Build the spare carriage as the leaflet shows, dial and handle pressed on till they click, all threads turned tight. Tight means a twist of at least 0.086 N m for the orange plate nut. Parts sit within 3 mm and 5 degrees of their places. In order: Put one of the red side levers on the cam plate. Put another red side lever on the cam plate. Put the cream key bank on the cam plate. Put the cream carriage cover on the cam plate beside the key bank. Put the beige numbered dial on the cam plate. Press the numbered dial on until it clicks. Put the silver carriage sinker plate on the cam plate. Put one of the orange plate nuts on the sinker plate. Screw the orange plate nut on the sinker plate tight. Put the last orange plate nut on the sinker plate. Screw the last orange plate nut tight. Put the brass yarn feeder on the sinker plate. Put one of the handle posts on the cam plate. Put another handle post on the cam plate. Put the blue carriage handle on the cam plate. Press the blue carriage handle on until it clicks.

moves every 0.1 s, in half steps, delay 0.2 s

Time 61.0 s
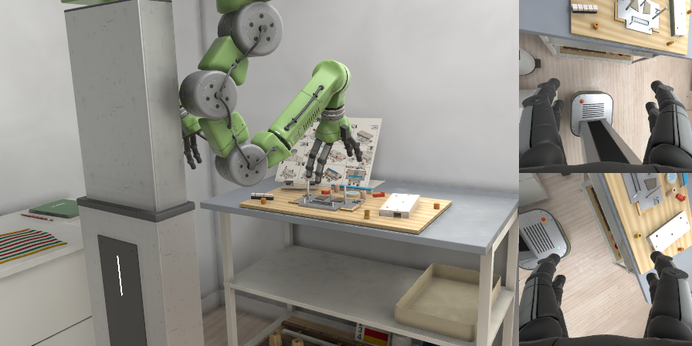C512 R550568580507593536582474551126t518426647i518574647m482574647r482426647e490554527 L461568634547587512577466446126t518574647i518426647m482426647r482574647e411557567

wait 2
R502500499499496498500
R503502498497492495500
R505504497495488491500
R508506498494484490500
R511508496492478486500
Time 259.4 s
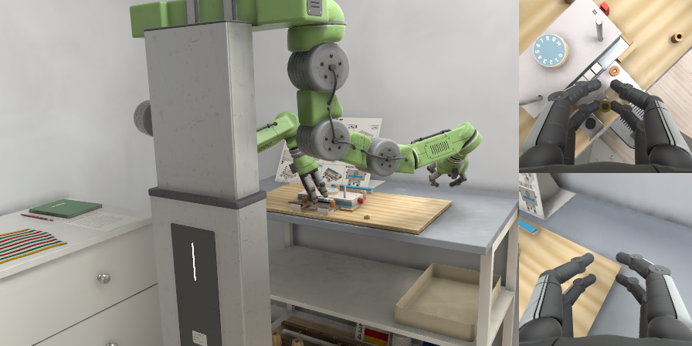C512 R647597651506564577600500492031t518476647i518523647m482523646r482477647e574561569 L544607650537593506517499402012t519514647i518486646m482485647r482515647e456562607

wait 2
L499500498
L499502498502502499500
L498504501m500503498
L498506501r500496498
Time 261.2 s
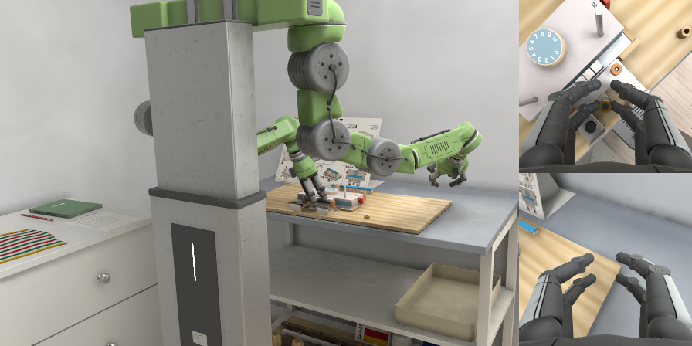C512 R647597651506564577600500492031t518476647i518523647m482523646r482477647e574561569 L545610650537593506517500401012t519514647i518486646m482486647r482515647e456563607

L497504499t500503500i500498500m500501499r500499499
Lt500508500i500492500m500495499r500505499
L497500499m500493499r500507499
Lm500493499r500507499
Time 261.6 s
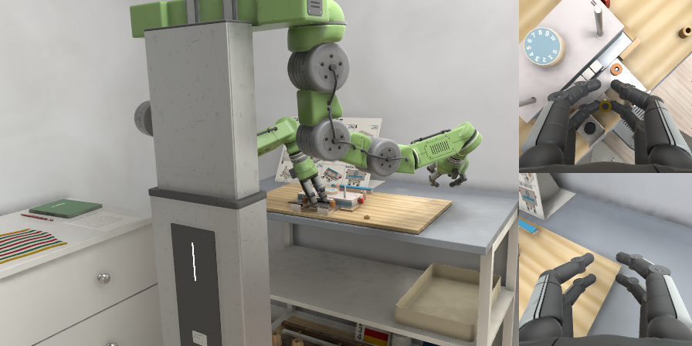C512 R647597651506564577600500492031t518476647i518523647m482523646r482477647e574561569 L545610650537593506517500401020t519519647i518482646m482484646r482516646e455563607

Lm500495500r500505500
hold
Lr500501501
hold
hold
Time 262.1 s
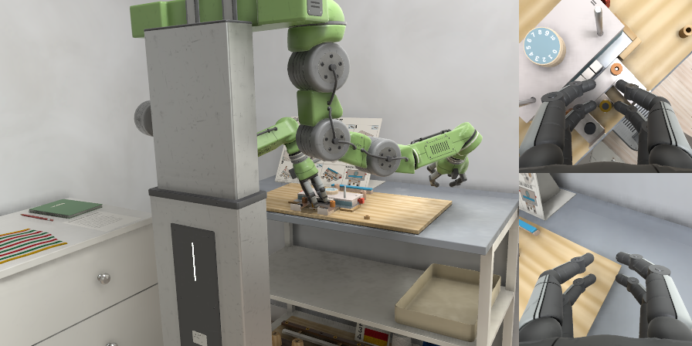C512 R647597651506564577600500492031t518476647i518523647m482523646r482477647e574561569 L545611650537593506517500401028t519522647i518478647m482478646r482523647e455564607

L500488500500498500500
L505474504501496497500t500502500i500499500m500498501r500501500
L517454511501494493500
L531436519503488489500m500499500
L543426529504484486500i500499500
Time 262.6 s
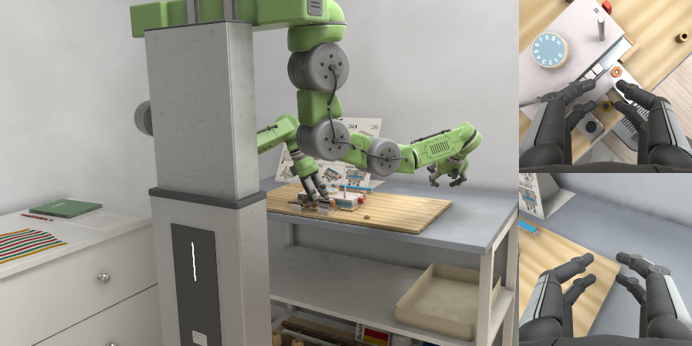C512 R647597651506564577600500492031t518476647i518523647m482523646r482477647e574561569 L547603651540591508520500402030t519524647i518477647m482477647r482523647e457562608

L554426536505480481500
L562442541506476478500
L566462541508474477500
L570482544511474478500
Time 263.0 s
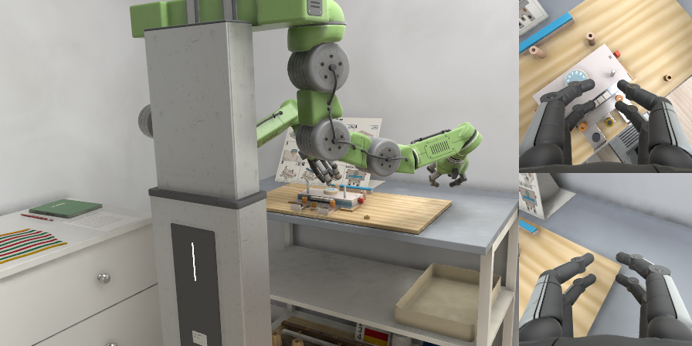C512 R647597651506564577600500492031t518476647i518523647m482523646r482477647e574561569 L560590660550585519536500407031t519524647i518477647m482477646r482524647e464560612

L574500546512472477500
L575520548514472476500
L574534546516474475500
L565546539515476478500
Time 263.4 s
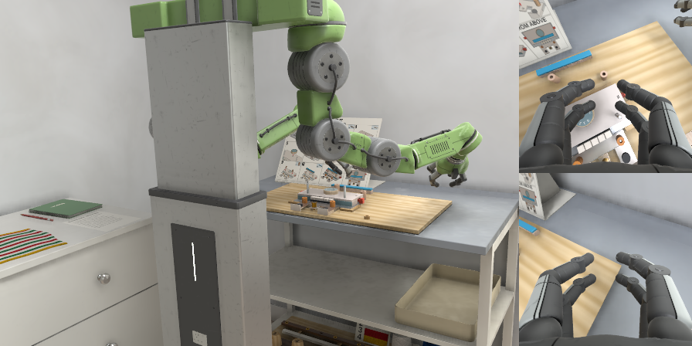C512 R647597651506564577600500492031t518476647i518523647m482523646r482477647e574561569 L575590669556576534552500415031t519524647i518476647m482477646r482524647e473562615

L553552530514480483500
L534544520509486488500
L515530510
L501514502
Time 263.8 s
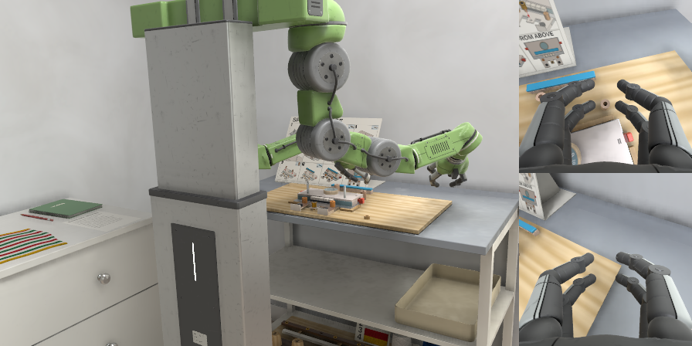C512 R648598651506564577600500492031t518476647i518523647m482523646r482477647e574561569 L587600676558565548564500423031t519524647i518476647m482477646r482524647e480566617

L497504499502500499500
L497500499
hold
L497502499
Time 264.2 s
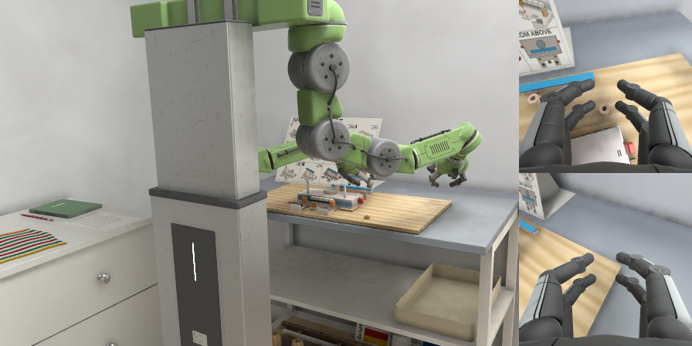C512 R647597651506564577600500492031t518476647i518523647m482523646r482477647e574561569 L588601677559564549564500423031t519524647i518476647m482477646r482524647e480567617

L497510499
L496520500500498500500
L496532500
L497536499
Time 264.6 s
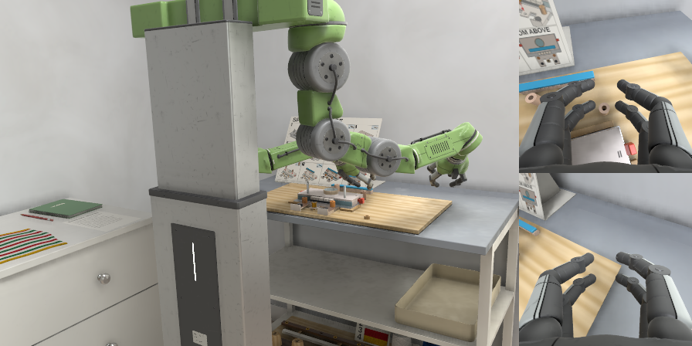C512 R648597651506564577600500492031t518476647i518523647m482523646r482477647e574561569 L588604677558564550565500424031t519524647i518476647m482477646r482524647e480567617

L497530499
L497518499
hold
L497500499
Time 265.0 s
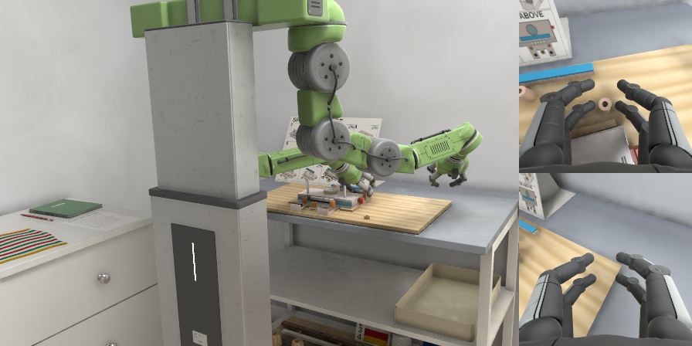C512 R648597651506564577600500492031t518476647i518523647m482523646r482477647e574561569 L588610677558564550565500424031t519524647i518476647m482477646r482524647e480569617

Lt500497500i500503500m500502500r500496500
Lt500495500i500505500m500504500r500494500
Lt500495500
Lt500495500i500505500m500504500r500495500
Lt500496500i500504500m500504500
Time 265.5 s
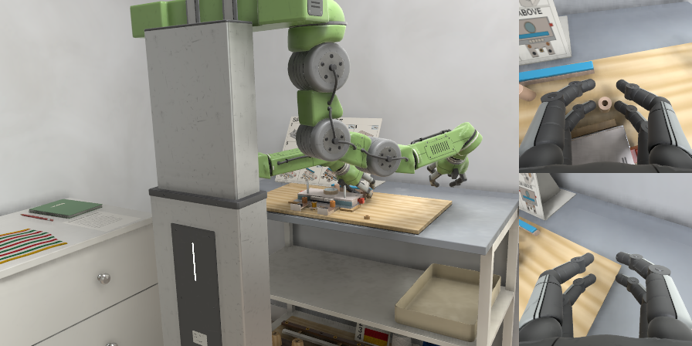C512 R647597651506564577600500492031t518476647i518523647m482523646r482477647e574561569 L588611677558564550565500424023t519520647i518480647m482480646r482519647e480569617

Lt500495498i500507498m500507498r500492497
Lt500484493i500523490m500522490r500476489
Lt500476488i500534481m500534482r500464480
Lt500481491i500527485m500532483r500467482
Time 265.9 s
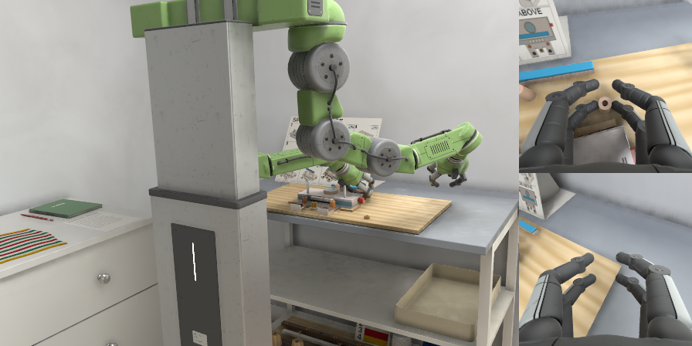C512 R648597651506564577600500492031t518476647i518523647m482523646r482477647e574561569 L588611677558564550565500424013t519515646i518485646m482483646r482516646e480569617

Lt500509504i500488505m500500502r500502501
Lt500510504m500500502r500503501
Li500487505r500503501
hold
